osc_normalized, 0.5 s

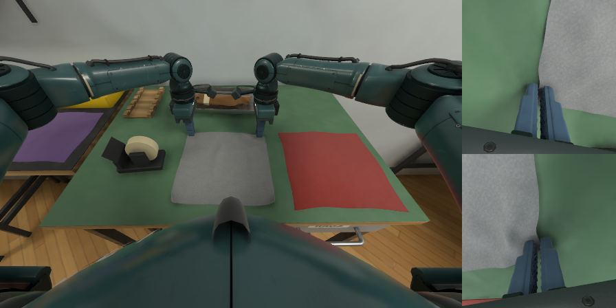R 532 -98 835, -7 0 -100, 100 1 -7, 6. L 540 139 833, -6 0 -100, -100 0 6, 6. Base. Head 0 50. Camera 105 0 1226, 64 0 -76, 0 -100 0

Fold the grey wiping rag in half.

[-0.004, 0.001, 0.008, 0.001, -0.004, -0.002, 1.00, 0.000, 0.000, 0.000, 0.000, 0.000, 0.000, 0.87, 0.000, 0.000, 0.000, 0.000, 0.000]
